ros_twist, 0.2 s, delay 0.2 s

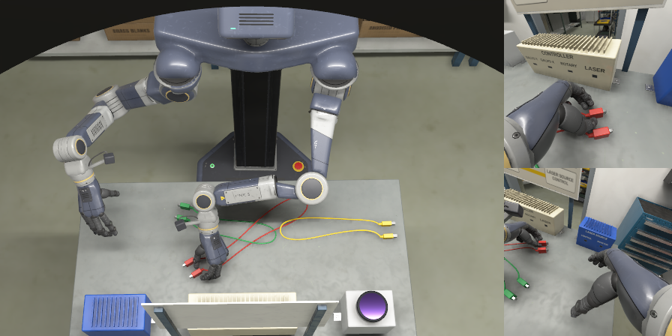R 401 -402 148, 0 37 -93, 100 0 0, 96, tips 15 -12 123, 21 106 124, 4 106 125, -13 107 122, -28 104 102. L 534 -158 24, 35 -39 -85, -76 -65 -2, 24, tips 15 -27 125, 24 -66 125, 6 -67 125, -10 -40 66, -22 -39 59. Base. Camera 1004 -3 1866, -40 0 -92, -1 100 0

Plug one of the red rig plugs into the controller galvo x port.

right_twist: {linear: {x: 0.000, y: 0.000, z: 0.000}, angular: {x: 0.00, y: 0.00, z: 0.00}}
right_gripper: {position: 0.096}
right_thumb: {thumb_x: 0.000, thumb_y: 0.000, thumb_z: 0.000}
right_index: {index_x: 0.000, index_y: 0.000, index_z: 0.000}
right_middle: {middle_x: 0.000, middle_y: 0.000, middle_z: 0.000}
right_ring: {ring_x: 0.000, ring_y: 0.000, ring_z: 0.000}
right_little: {little_x: 0.000, little_y: 0.000, little_z: 0.000}
left_twist: {linear: {x: 0.000, y: 0.000, z: -0.004}, angular: {x: 0.00, y: 0.00, z: 0.00}}
left_gripper: {position: 0.010}
left_thumb: {thumb_x: 0.000, thumb_y: -0.009, thumb_z: 0.000}
left_index: {index_x: 0.000, index_y: 0.017, index_z: 0.001}
left_middle: {middle_x: 0.000, middle_y: 0.010, middle_z: 0.000}
left_ring: {ring_x: 0.000, ring_y: 0.000, ring_z: 0.000}
left_little: {little_x: 0.000, little_y: 0.000, little_z: 0.000}
cmd_vel: {linear: {x: 0.000, y: 0.000}, angular: {z: 0.00}}
